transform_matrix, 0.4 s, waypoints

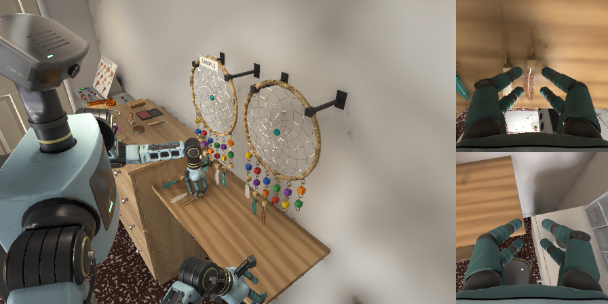R 436 -174 163, 63 12 -77, 19 -98 0, 29, tips 19 -22 131, 19 23 131, -19 22 131, -19 -22 131. L 370 400 56, 0 0 -100, 39 -92 0, 28, tips 18 22 131, 19 -22 131, -19 -22 131, -19 22 131. Base. Camera 269 -566 874, 21 82 -54, 97 -25 -1
right matrix: 0.752 0.191 0.630 0.436 0.148 -0.982 0.121 -0.174 0.642 0.002 -0.767 0.163; gripper: 0.029; thumb: 0.019 -0.022 0.131; index: 0.019 0.023 0.131; middle: -0.019 0.022 0.131; ring: -0.019 -0.022 0.131
left matrix: 0.923 0.386 0.004 0.370 0.386 -0.923 -0.003 0.400 0.002 0.005 -1.000 0.056; gripper: 0.028; thumb: 0.018 0.022 0.131; index: 0.019 -0.022 0.131; middle: -0.019 -0.022 0.131; ring: -0.019 0.022 0.131
base: 0.000 0.000 0.000

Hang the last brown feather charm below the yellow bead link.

right matrix: 0.753 0.191 0.630 0.436 0.148 -0.982 0.121 -0.174 0.642 0.002 -0.767 0.163
left matrix: 0.920 0.392 0.003 0.370 0.392 -0.920 -0.003 0.399 0.002 0.004 -1.000 0.017
